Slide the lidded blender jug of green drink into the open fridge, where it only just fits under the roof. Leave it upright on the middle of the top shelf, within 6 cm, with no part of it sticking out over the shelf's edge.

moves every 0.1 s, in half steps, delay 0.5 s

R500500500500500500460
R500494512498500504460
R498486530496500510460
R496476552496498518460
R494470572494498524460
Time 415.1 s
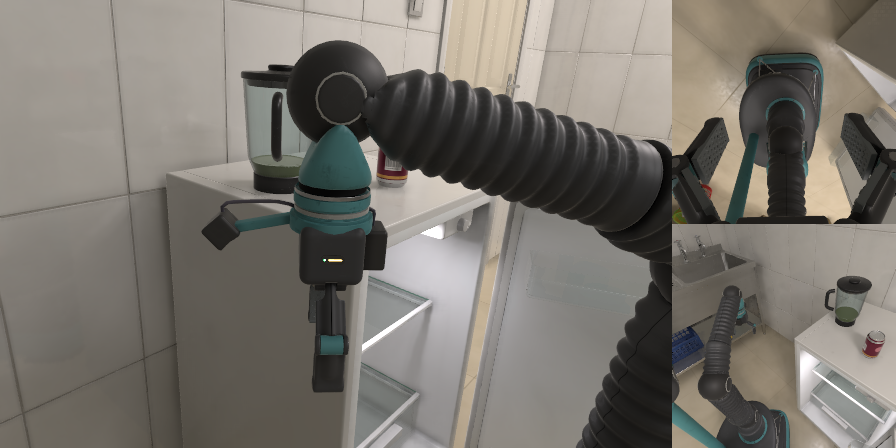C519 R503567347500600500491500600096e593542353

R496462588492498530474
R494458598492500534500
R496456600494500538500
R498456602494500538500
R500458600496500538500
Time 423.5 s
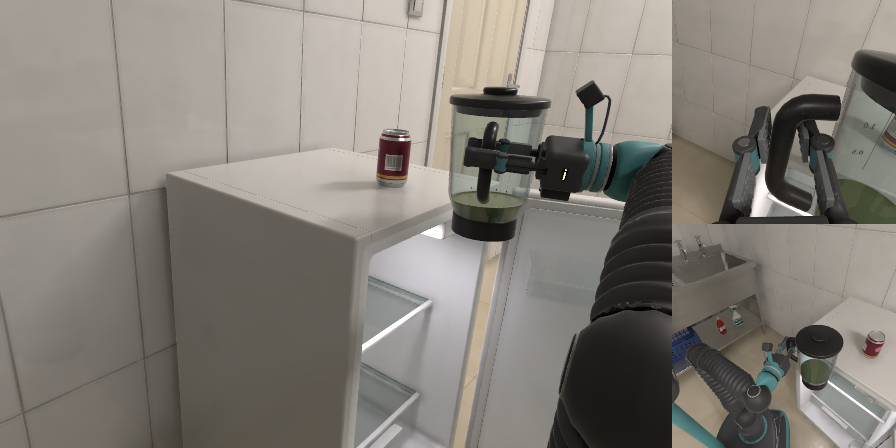C519 R554535414406498533532477592023e554551317

R516606508506496496500
R512604510506494496500
R506604514506492496500
R496604520506488496500
R472592530506484494500
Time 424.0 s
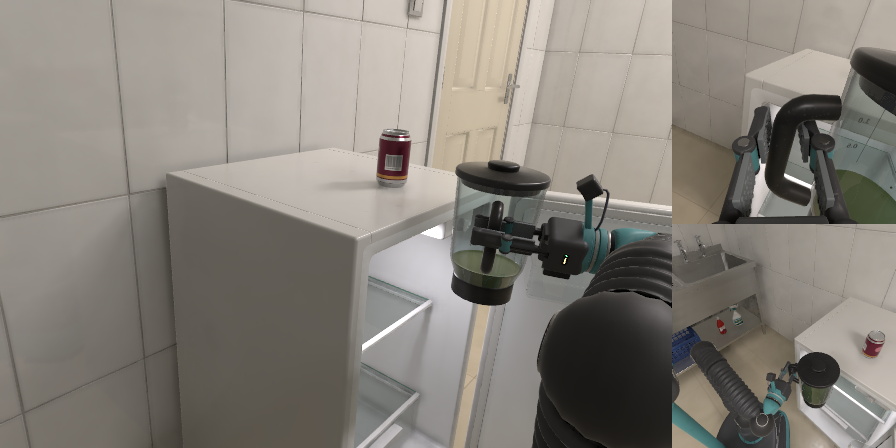C519 R560565416406498533533477592024e556548323

R448576540506484494500
R428552548506486496500
R416532552506490498500
R408516554506494496500
R406506556506496496500
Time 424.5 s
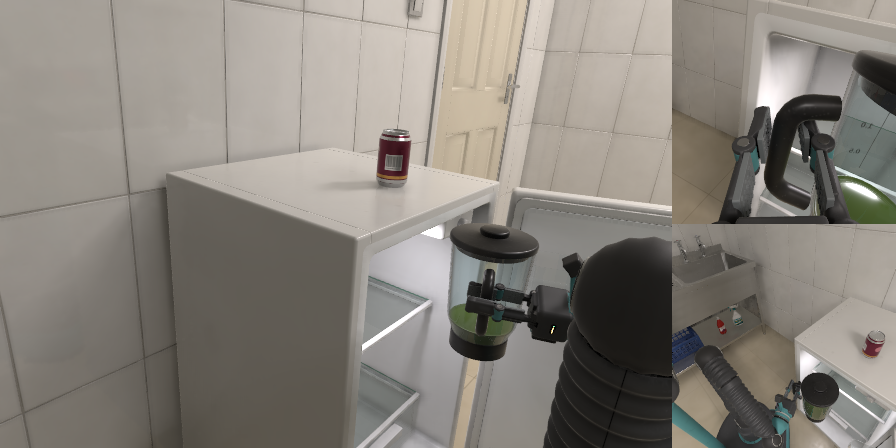C519 R561593420404498526526477594024e572542340

R408498560508498498500
R412492564
R416486570
R420482574
R426480580
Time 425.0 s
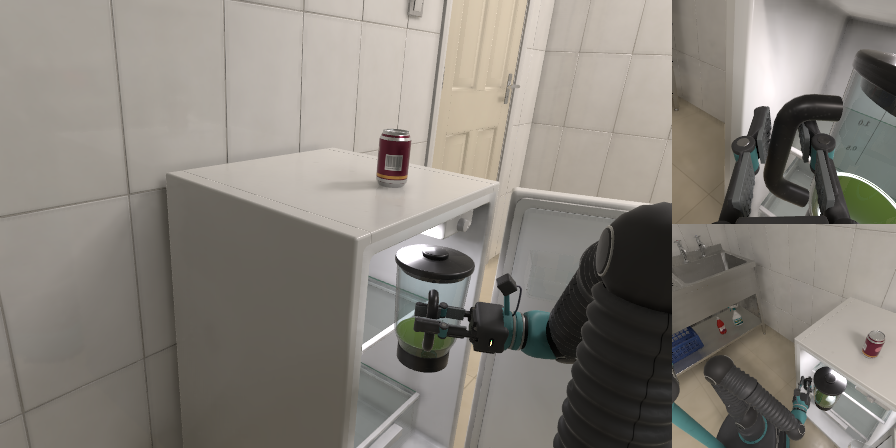C519 R540605433401500516515477596024e580541355

R430480586506504500500
R438484592508506500500
R444490594508506500500
R450500596508506500500
R456508594506508500500
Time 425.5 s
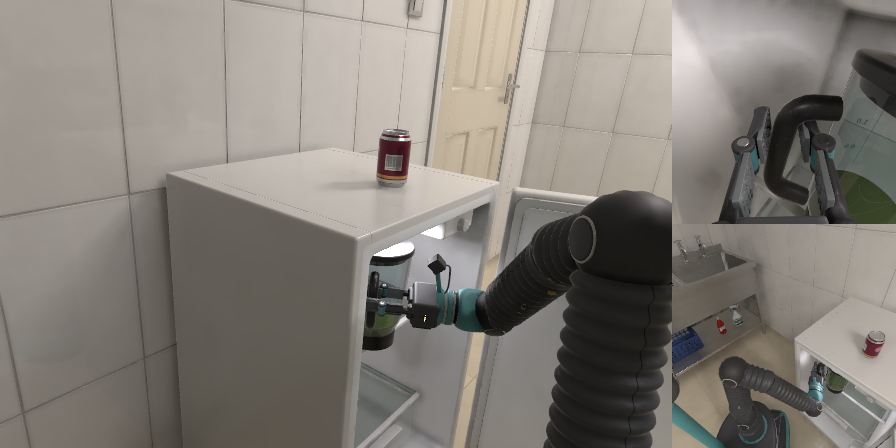C519 R519605449401500514514477596024e579542367

R466512582504506502500
R474510568500506502500
R484512548498504502500
R490512528500502502500
R498508514502502500500
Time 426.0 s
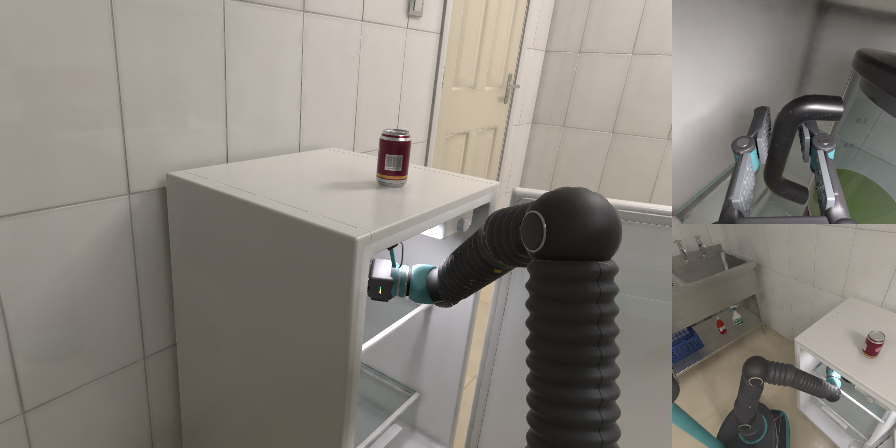C519 R501605475402500518517477596024e572549390

R500502504
hold
hold
hold
hold
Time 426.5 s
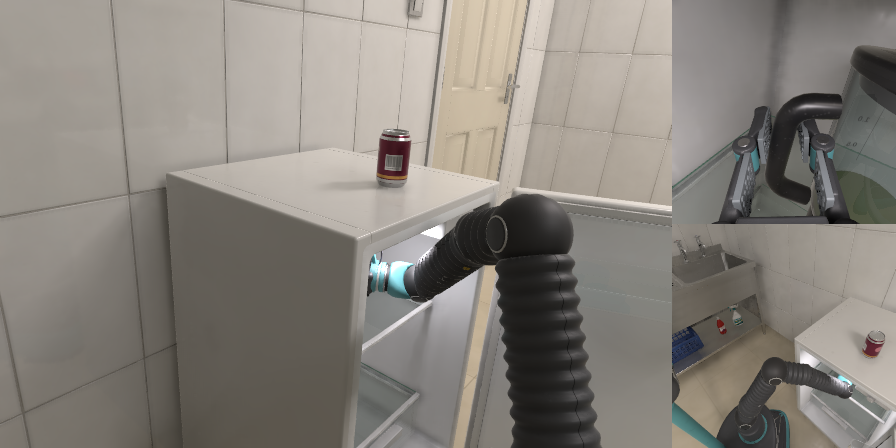C519 R495611488402499520520482596022e569554401

R500496500502500500500
R502494500
hold
hold
R500494500506500498500
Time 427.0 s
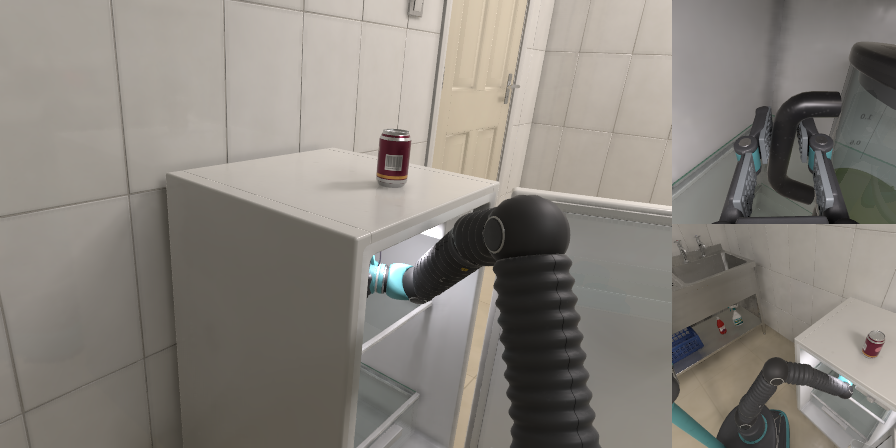C519 R495611488402500521521482596021e569554401

hold
hold
R500498498502500500518
hold
R500498500
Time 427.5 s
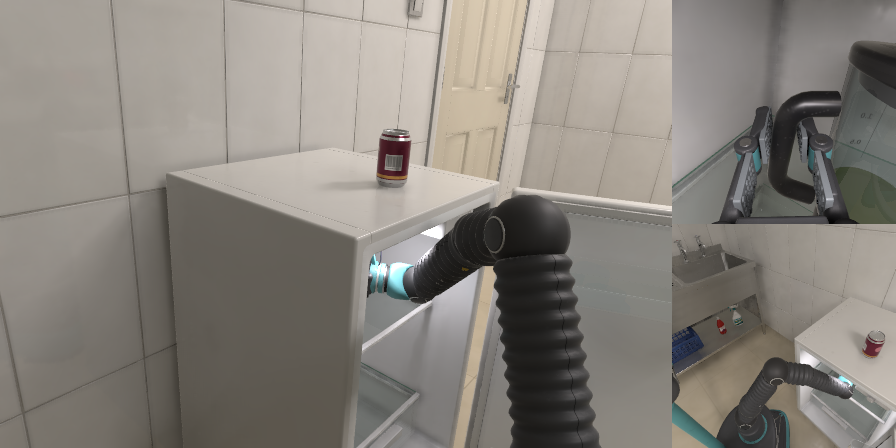C519 R495611488402500521521483596021e569554401

hold
hold
hold
R510504496
R530508492
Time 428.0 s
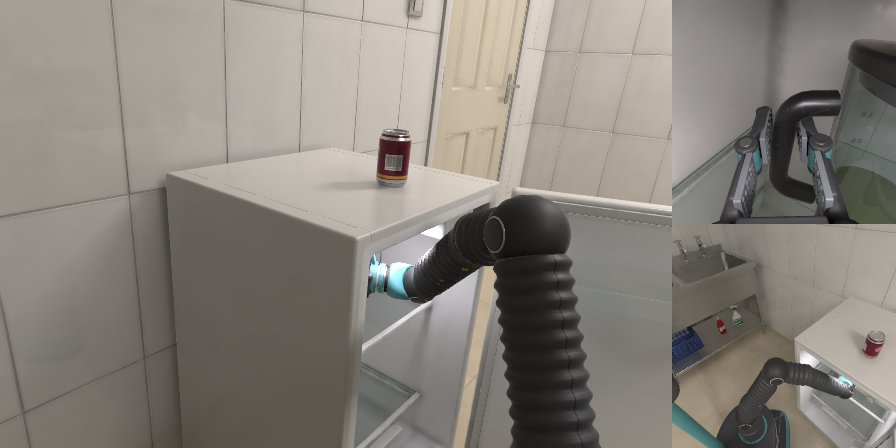C519 R495611488402499521521484597026e569554400

R552510488
R572510484
R584514478500502500500
R590522474
R588532470500502500500
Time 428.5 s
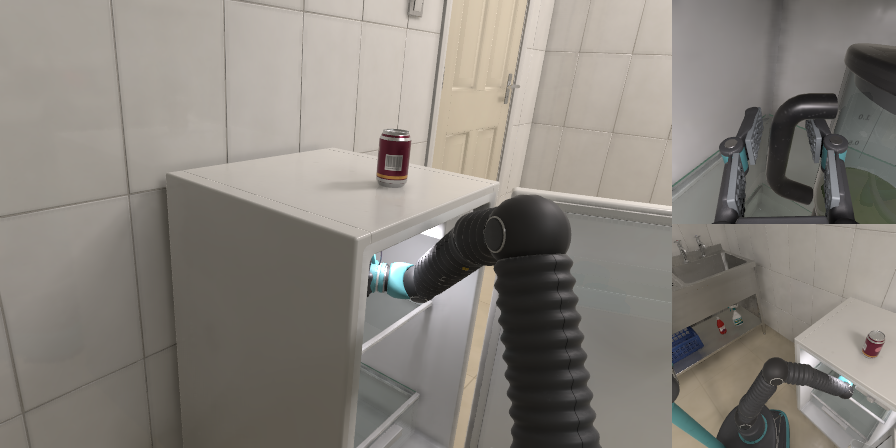C519 R497611488402500521521483596039e570553400

R586540470500504500500
R582544468500504500500
R578546468500504500500
R568542470500504500500
R556532476
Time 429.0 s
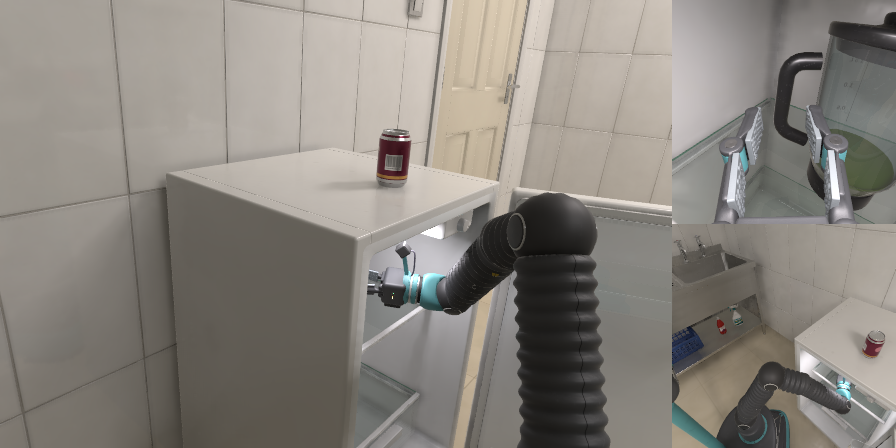C519 R518616483403500522522483596039e578552398

R538520484
R516510492
hold
hold
hold
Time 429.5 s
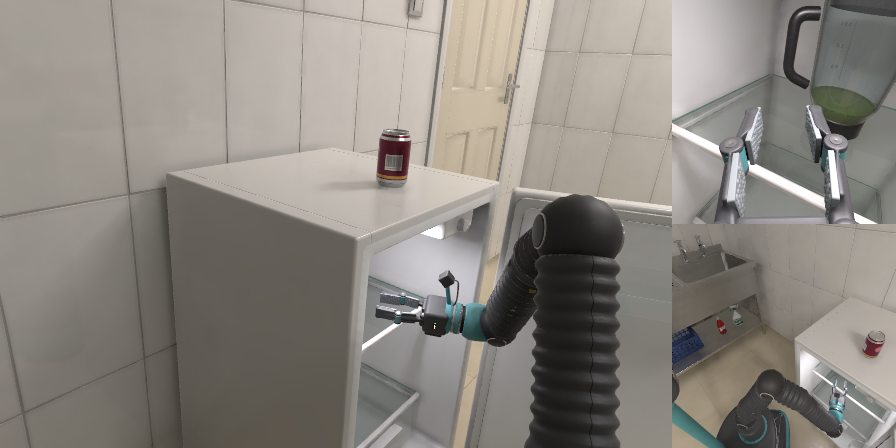C519 R538627475404499527526483595039e586553399

hold
R500498500500502500500
hold
R500500500
hold
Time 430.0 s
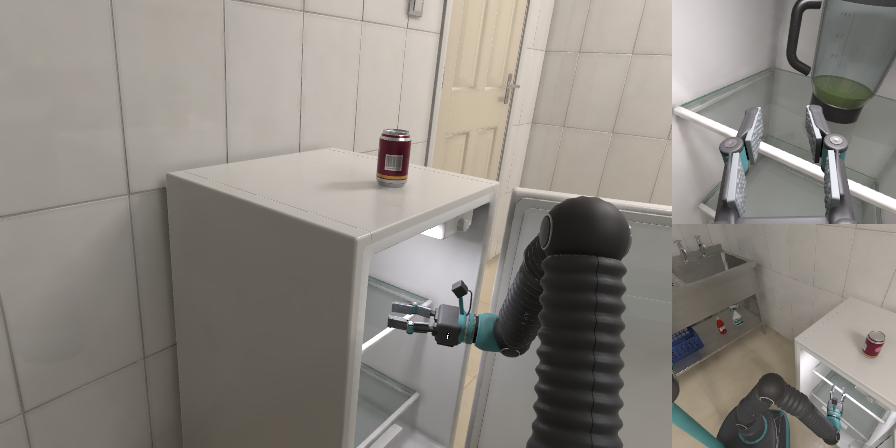C519 R541629473404499526526483595039e587553399

hold
hold
hold
hold
hold
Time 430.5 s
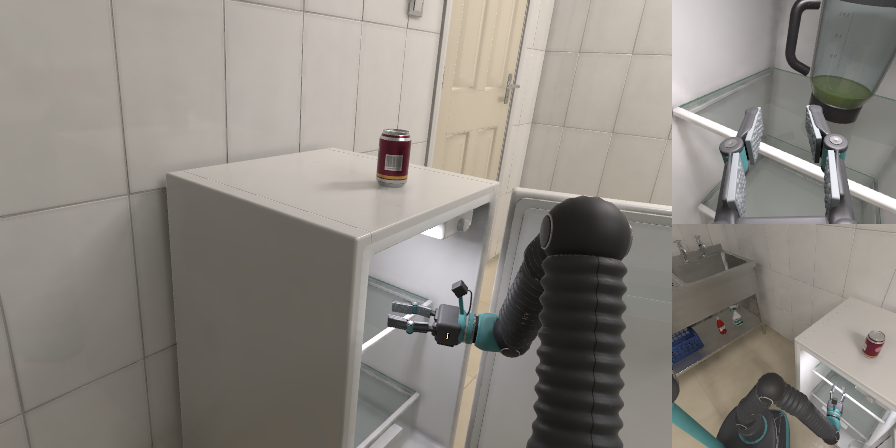C519 R541629473404499527527483595039e587553399

hold
hold
hold
hold
hold
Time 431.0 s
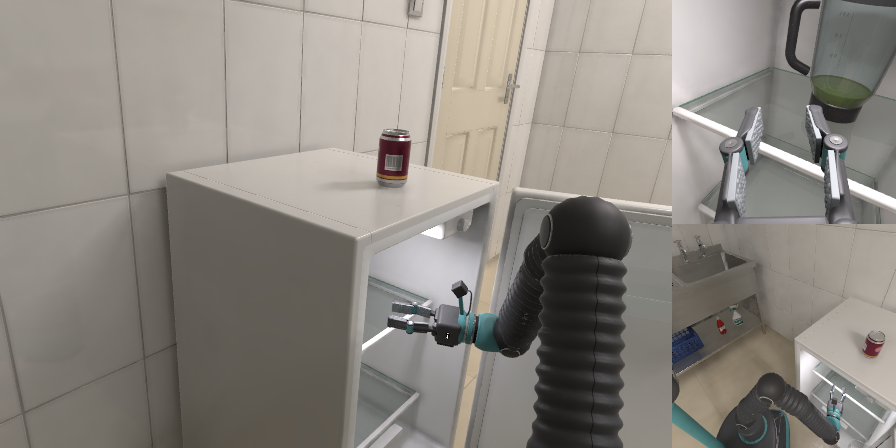C519 R541629474404499527527483595039e587553399

hold
hold
hold
hold
hold
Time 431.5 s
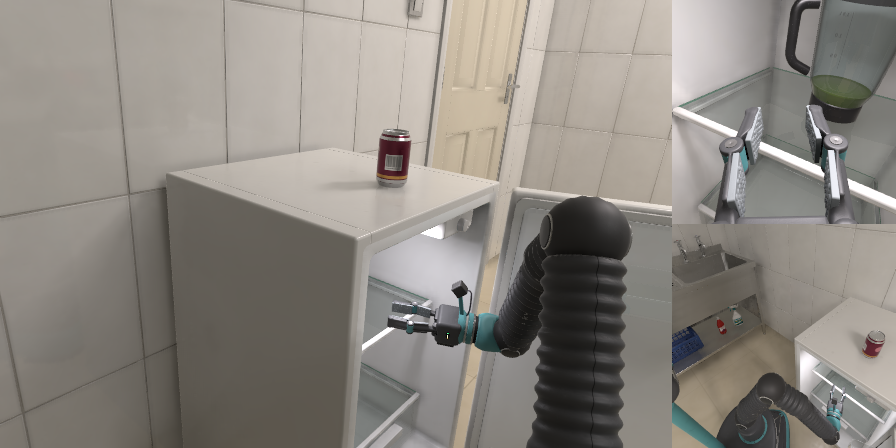C519 R541629474404499527527483595039e587553399

done
